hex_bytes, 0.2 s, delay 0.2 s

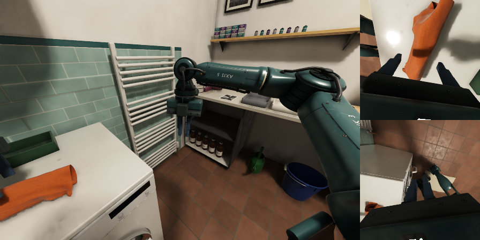R 14 244 360, -2 100 -10, 97 -1 -26, 16. L -465 291 197, 10 99 -11, -68 15 72, 92. Base. Camera 386, 0 47 88, 100 0 0

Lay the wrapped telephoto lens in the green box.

800800800800800800DB67F38009227F67F981129E800800800
